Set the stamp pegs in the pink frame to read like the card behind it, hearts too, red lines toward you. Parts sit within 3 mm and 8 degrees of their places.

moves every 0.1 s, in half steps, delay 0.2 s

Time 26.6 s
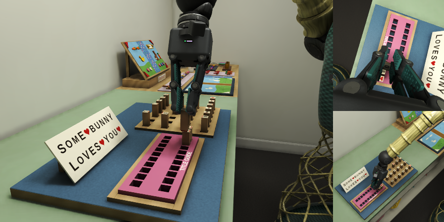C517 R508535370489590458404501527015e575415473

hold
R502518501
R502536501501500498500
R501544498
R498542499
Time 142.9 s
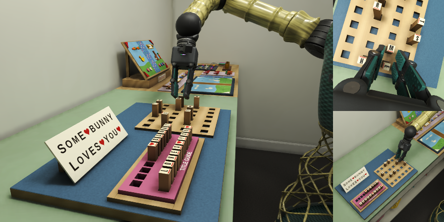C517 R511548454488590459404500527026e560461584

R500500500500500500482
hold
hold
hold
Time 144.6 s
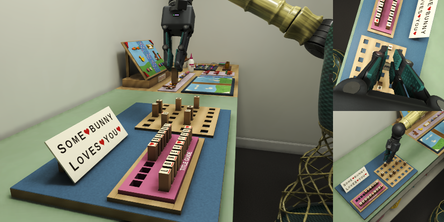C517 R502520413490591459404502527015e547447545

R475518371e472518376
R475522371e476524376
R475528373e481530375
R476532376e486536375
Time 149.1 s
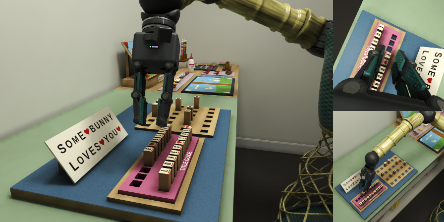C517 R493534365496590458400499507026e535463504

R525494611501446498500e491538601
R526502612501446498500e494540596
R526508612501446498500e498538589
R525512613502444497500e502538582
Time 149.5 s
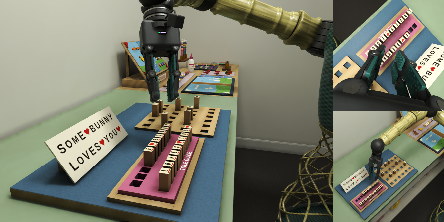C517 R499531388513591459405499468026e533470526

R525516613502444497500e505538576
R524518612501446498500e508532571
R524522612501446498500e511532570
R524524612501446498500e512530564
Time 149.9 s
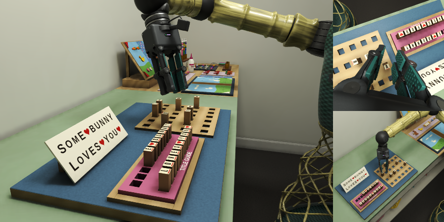C517 R504534412528591468425499433026e534478544

R524528608501448498500e514528561
R522528600503452499500e513526554
R518528582503460499500
R512524555503472499500
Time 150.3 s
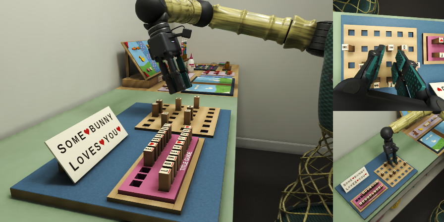C517 R509539436538590480456499410026e538484558

R506520531501484498500
R502510513
R501504503503498499500
hold
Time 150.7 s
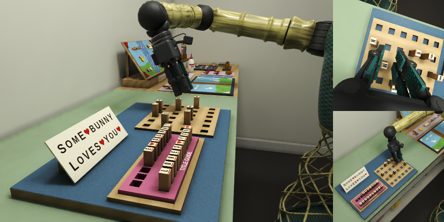C517 R511543446541590487472499404026e539486562

hold
R500500500500500500500
hold
R501510498
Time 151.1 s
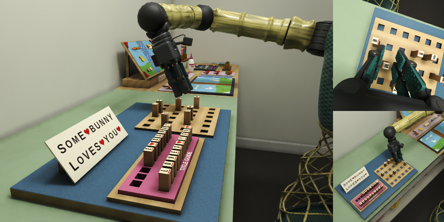C517 R512543447541590488473500404026e539486562

R499522497
R499526497
R501520498
hold
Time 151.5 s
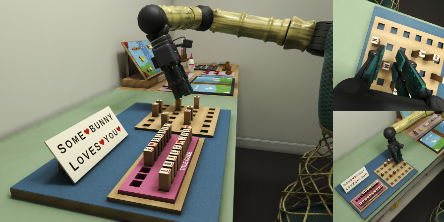C517 R511547446541590488473500404026e539487562

R500502500
hold
hold
R501500498500500500482
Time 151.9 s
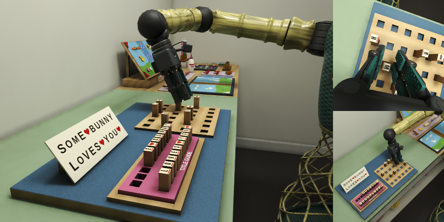C517 R511548446541590488472500404026e538487562

hold
hold
hold
R500498500
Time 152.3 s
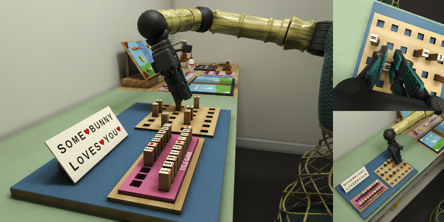C517 R511549446541590488472500404015e538487562

R500480500e500500500
R500458496500502500500
R497436473500512500500
R489422446500524500500
R484430419500534500500e489464450
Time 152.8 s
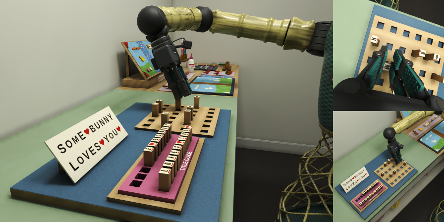C517 R511543445541590487471500404015e539484560

R481446404500542500500e487470442
R480464397500546500500e485476437
R479472391500548500500
R477482390499550502500
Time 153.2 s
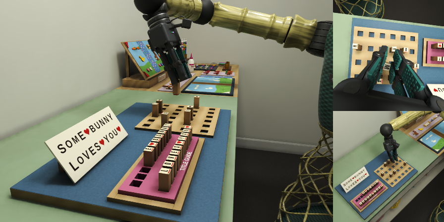C517 R507529428537590478446501416015e536477548

R477488390499552502500e492474433
R477492390497552501500e493480432
R475496389497550501500e495476424
R475500389499550502500e500472419
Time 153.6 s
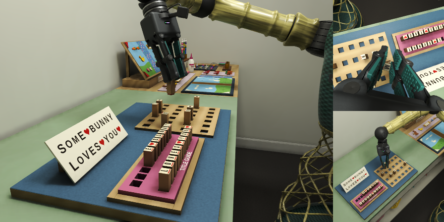C517 R502525404526590466419502441015e534471532

R475504389499552502500e503470414
R474506391499552502500e505474411
R475510394499550502500e508474405
R475516394499550502500e513476399
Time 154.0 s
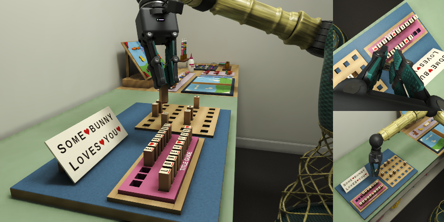C517 R497525380513590459403502474015e534465513

R475520394499550502500e519478394
R479524403499546502500e520484396
R480530417501540503500e520492408
R487532446501528503500
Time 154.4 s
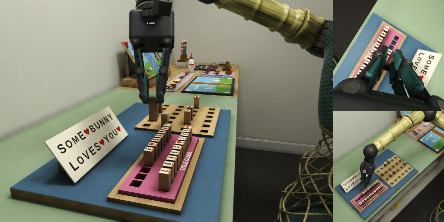C517 R491528357498590457401502510015e537461490

R493532475
R497520494497504501500
R499508502
R499502502500500500500
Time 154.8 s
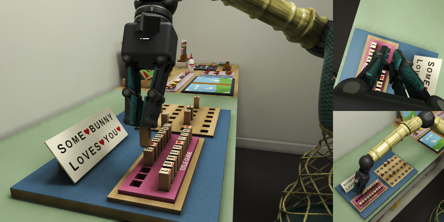C517 R489535348490591459404501527015e539462481

R500500500
hold
hold
R502518501501500503500
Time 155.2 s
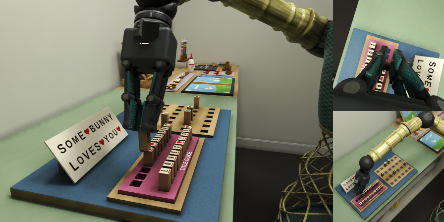C517 R489535348490590458404502527015e539462482

R501536498502500504500
R501544498501500503500
R500540500
R502532501e493518501
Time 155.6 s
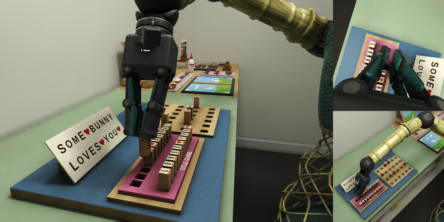C517 R489540347488591459404500527015e539463480

R502526501
R500526500
R500530500
R500530500
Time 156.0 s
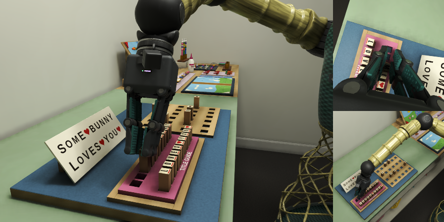C517 R489547348488590459404500527015e537466480

R500520500
R500512500
R500504500
hold
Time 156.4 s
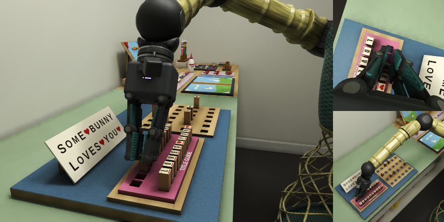C517 R489549348488590458404500527015e537467480

hold
R500500500500500500500
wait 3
R500500500500500500511
hold
hold
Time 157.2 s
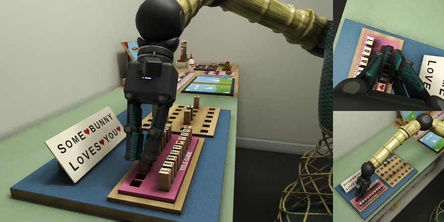C517 R489549348488590458404500527015e537466480

hold
R500498500
R501482503500504500500
R502460508502510501500
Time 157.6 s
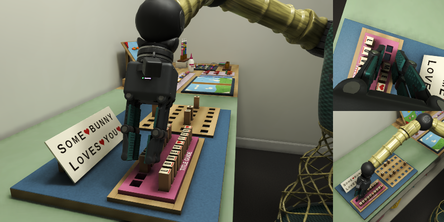C517 R489549348488590458404500527026e537467480

R507446525502532501500
R513444542500556500500e543396509
R514454556500572500500e560384500
R514470561501578498500e574384480
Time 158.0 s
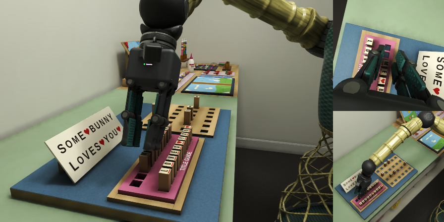C517 R490541351481590462410499543026e543451482

R516482562501582498500e582394461
R518488565500586500500e588406451
R520494571502588501500e588422442
R520496574503592499500e582440436
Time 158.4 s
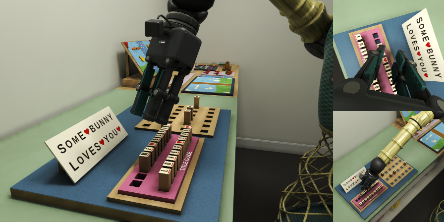C517 R493535364463590478449500586026e560428475

R523500573503594499500e572456437
R526504572500594500500e563472441
R528506573500594500500e535490462
R529510574501594498500e509504480
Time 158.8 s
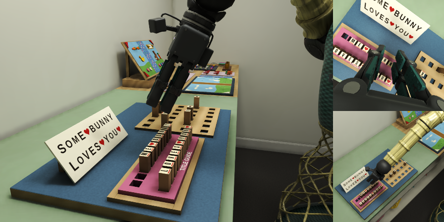C517 R498534381458590506515500599026e576417463

R528512573502594497500e492510493
R530514572501594498500e480514503
R534516570503594499500e485512503
R534520570501594498500e489510499
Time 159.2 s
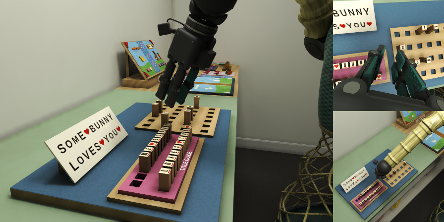C517 R504536397472591531575501566026e576418462

R532522564501590498500e491508500
R530522556501582498500e490506506
R524522546499568497500e488506509
R517520530499548497500e489506507
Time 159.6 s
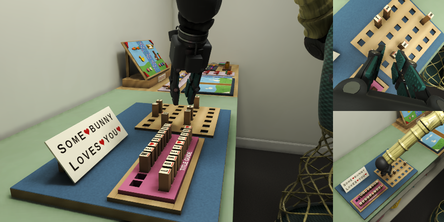C517 R511540411498591542600501504026e575419463

R509516517501528498500e491506504
R504508505
R502502501
R502500501500500500500
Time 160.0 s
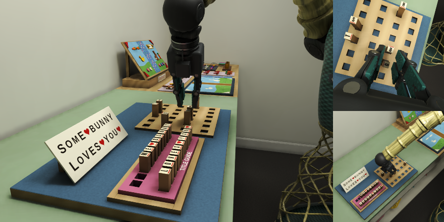C517 R514544417512590541596500473026e573420464

hold
R501504498
R501516498
R502524501
